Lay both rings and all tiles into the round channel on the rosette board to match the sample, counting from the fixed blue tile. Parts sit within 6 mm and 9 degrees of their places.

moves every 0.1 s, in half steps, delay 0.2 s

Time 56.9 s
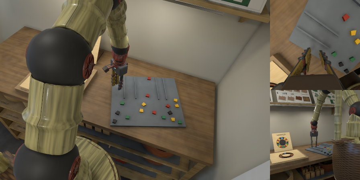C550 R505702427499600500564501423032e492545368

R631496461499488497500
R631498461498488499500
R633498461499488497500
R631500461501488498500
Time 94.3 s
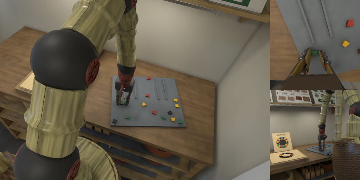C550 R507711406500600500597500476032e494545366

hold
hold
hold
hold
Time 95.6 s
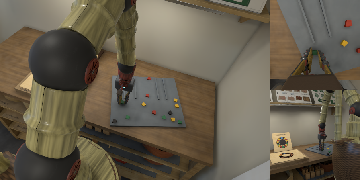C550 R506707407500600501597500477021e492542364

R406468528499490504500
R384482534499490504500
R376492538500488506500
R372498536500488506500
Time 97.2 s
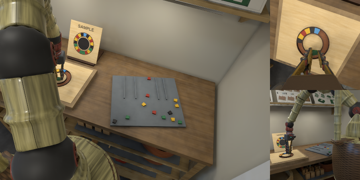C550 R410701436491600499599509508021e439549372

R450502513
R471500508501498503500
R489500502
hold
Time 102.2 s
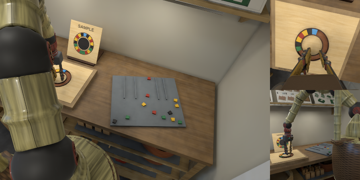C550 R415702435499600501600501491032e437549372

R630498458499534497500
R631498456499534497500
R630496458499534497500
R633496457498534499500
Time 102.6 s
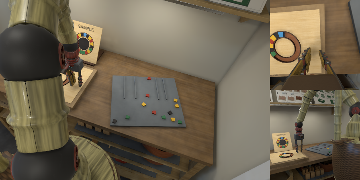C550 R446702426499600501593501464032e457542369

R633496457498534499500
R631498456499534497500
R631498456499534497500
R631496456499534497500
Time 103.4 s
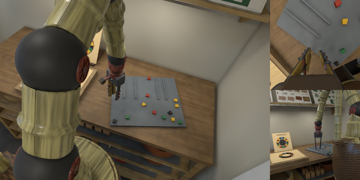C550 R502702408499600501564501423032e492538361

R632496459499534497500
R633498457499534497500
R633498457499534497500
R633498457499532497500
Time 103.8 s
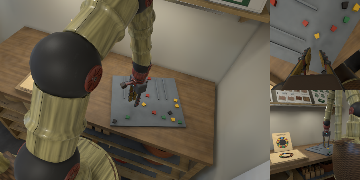C550 R526702401499600501545501411032e504539357

R632500459499532497500
R627504459499532497500
R615510463499530497500
R598514469499526497500
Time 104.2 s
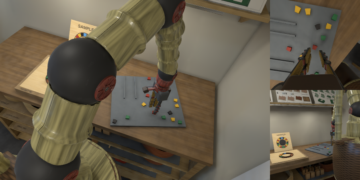C550 R557702392499600500520500402032e524544348

R573516477501520498500
R551516483501514498500
R529512492499508497500
R511506498
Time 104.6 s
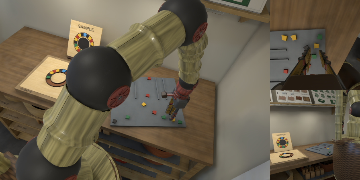C550 R575706386499600500503500400032e532548345

hold
R498498499
hold
hold
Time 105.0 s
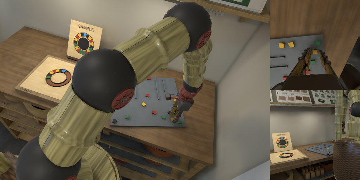C550 R579708385500600500500500400032e535551345

hold
hold
R497496501
hold
R496496500
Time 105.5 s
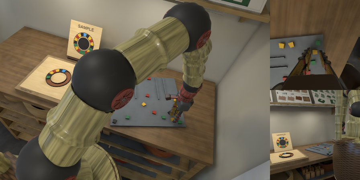C550 R579708385500600500500500400032e535551345

hold
hold
R496502499
R495508496502498501500
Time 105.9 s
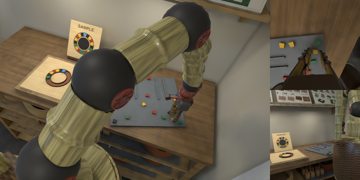C550 R579708385500600500500500400032e535551345

R495512496
R499512497
R498506499
hold
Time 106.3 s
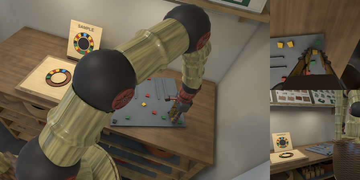C550 R578711385500600500501501400032e536553346

hold
hold
R498496499500500500486
hold
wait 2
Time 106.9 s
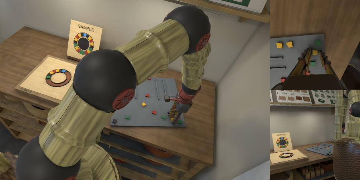C550 R578711385500600501501501400032e536553346

hold
hold
hold
R496496499501500498496
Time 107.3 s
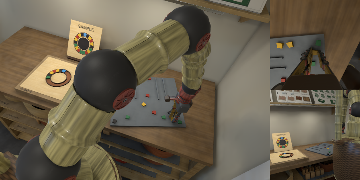C550 R578711385499600500501500400021e536553346

Re508504512
hold
R498498499
hold
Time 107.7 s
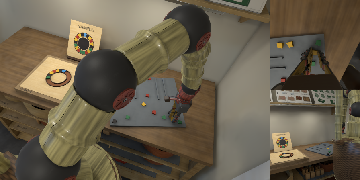C550 R578711385500600501501501400021e536553346

hold
hold
R496486499
R494474500500498500500
R479460505500494500500
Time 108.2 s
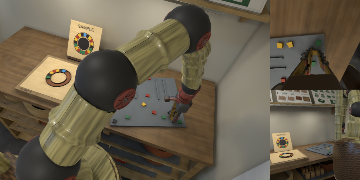C550 R578711385500600501501501400021e536553346

R458454509499488502500
R426456519497478501500
R399466527497470501500
R379482535499462502500
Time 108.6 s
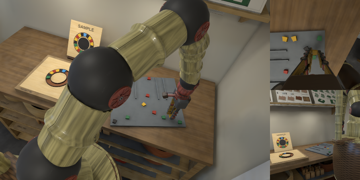C550 R573703387500600501507501400021e532547345

R372492536500460504500
R370498537500460504500
R370498536500458504500
R370498536500458504500
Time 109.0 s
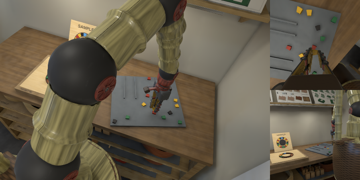C550 R544700395499600499537500407021e515539352

R370498536500458504500
R369498535500460504500
R370498537502460505500
R372496538502458505500
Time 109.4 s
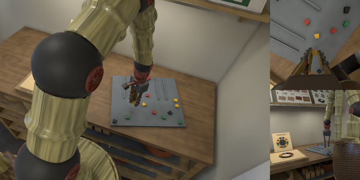C550 R520700401498600498561500421021e503538357

R372496536502458505500
R370496536502460507500
R371498534502460507500
R370498536502458505500
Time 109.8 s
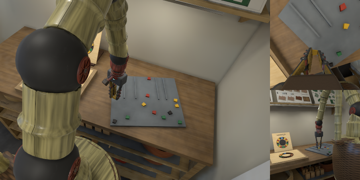C550 R489700410496600498584502446021e482538364

R372496538502458505500
R370496537502458505500
R370496536502458507500
R370496536503460508500
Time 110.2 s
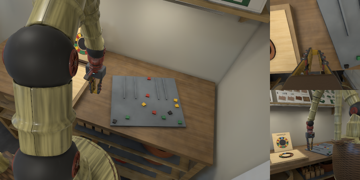C550 R462700418495600497596504474021e466540367

R372496536503460508500
R372496536504458506500
R370496537504458506500
R372496538504460506500
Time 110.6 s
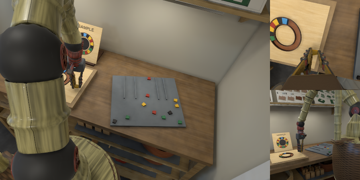C550 R434701425493600496600507504021e450544370

R376500533502462505500
R389500532502464505500
R404502527504468506500
R428502519504476506500
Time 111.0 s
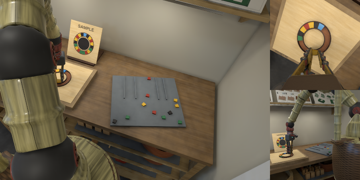C550 R411701432492600495595509529021e439549371

R450502513502484505500
R474500507
R489498502501496503500
hold
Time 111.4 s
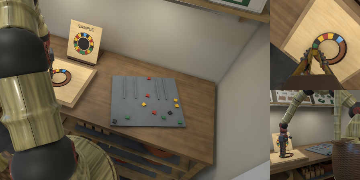C550 R397702436490599495589511544021e431555372

R498496499
hold
hold
hold
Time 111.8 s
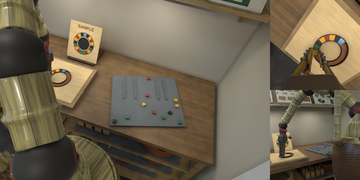C550 R396702436490599495589511545021e430556373

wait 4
R504496495
hold
R504494495
hold
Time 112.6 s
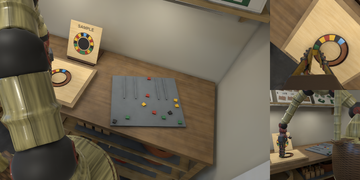C550 R396703436490599495589511545021e430556373

hold
R501502496
R501506496501500498500
R501506496
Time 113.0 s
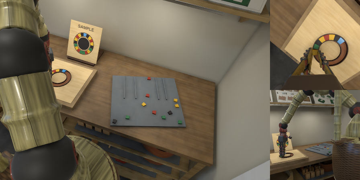C550 R396702436490599495589511545021e431555373

R501504496
R503500497
R506498500500502500500
R504498500502504494500
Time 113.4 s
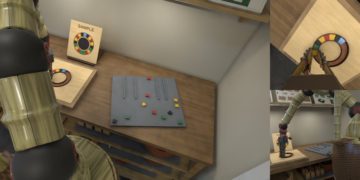C550 R397704436490599495589511545021e430557373

R499500497504504489500
R497500497507504488500
R496500499506504490500
R498498499503504493500
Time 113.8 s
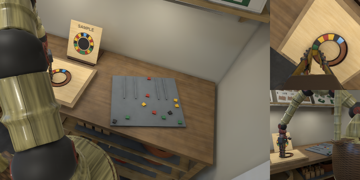C550 R396705436495600498590505543021e429557373

R499496497501502496500
hold
hold
R501496496500500500511
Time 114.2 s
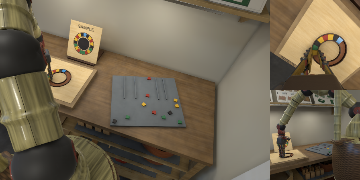C550 R396705437500600500591500541021e426557372

hold
hold
hold
hold
hold
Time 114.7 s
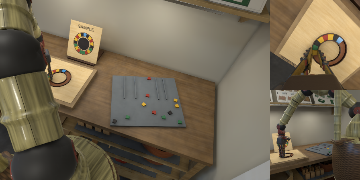C550 R396705437500600500591500541027e426557372

hold
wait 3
R501492496
R506488496500498500500
R521486495500496500500
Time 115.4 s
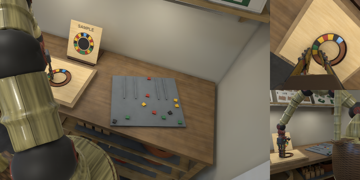C550 R396705436500600500591500541032e426557372

R541484494500492500500
R574484492502488501500
R603486489500482500500
R625492486500478500500
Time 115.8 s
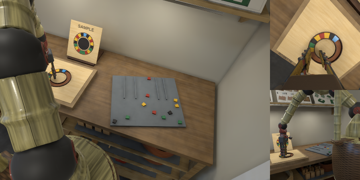C550 R405702436500600500589500546032e431553371

R634494487500476500500
R637498484501476498500
R634496486501476498500
R634496486501474498500
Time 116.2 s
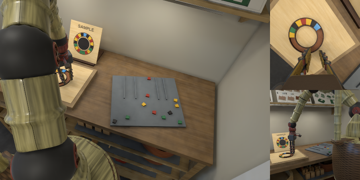C550 R432702434499600500580501560032e447548372

R636498486501474498500
R636496486501476498500
R637496484499476497500
R637498484499476497500
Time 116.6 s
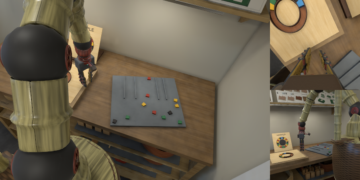C550 R457702432499600500569501573032e459546372

R636498486501474498500
R636496486501474498500
R636496486501476498500
R638496487501476498500
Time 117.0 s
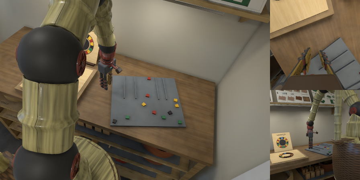C550 R486702429498600500554501584032e477545371

R637498484501476496500
R636500486501476496500
R632504487499476497500
R618510488499478497500
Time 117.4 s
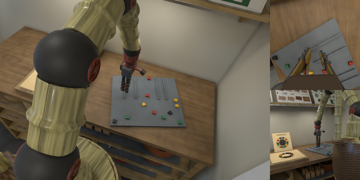C550 R518702427499600500536500593032e497547368

R602514490501482498500
R576516491501486498500
R556514494501490498500
R531512497501494498500
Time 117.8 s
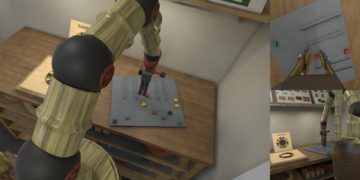C550 R540706425499600500523501597032e510553366

R513506499
R503502497
R501498498501500498500
hold
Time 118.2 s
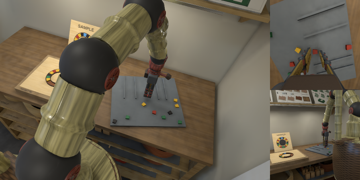C550 R544708425499600500520501598032e513556367

hold
R503502497501498498500
R503508497
R501512496
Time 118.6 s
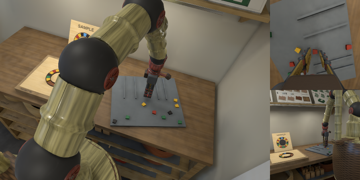C550 R544708425500600500520500598032e513556367

R501512498
R501506498500498500500
hold
hold
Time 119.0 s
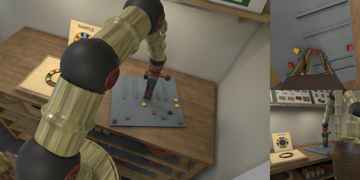C550 R545711425500600500519500598032e513558368

hold
R500496496502500501486
hold
hold
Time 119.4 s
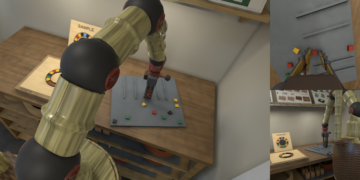C550 R545711425500600500518500598032e513558368

R501498498
hold
hold
hold
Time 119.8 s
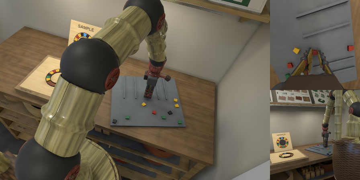C550 R545711425500600500518500598021e513558367

R501498498500500500496
hold
Re506502511
hold
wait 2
